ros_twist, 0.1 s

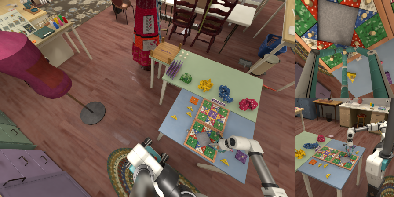R 493 -324 42, 0 0 -100, 59 -80 0, 9, tips 0 -11 199, 9 5 198, -9 5 198. Base. Camera 85 33 1039, 33 32 -89, 68 -73 -1

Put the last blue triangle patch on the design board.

twist: {linear: {x: 0.000, y: -0.005, z: -0.035}, angular: {x: 0.02, y: 0.02, z: 0.01}}
gripper: {position: 0.000}
thumb: {thumb_x: 0.000, thumb_y: 0.000, thumb_z: 0.000}
index: {index_x: 0.000, index_y: 0.000, index_z: 0.000}
middle: {middle_x: 0.000, middle_y: 0.000, middle_z: 0.000}
cmd_vel: {linear: {x: 0.000, y: 0.000}, angular: {z: 0.00}}
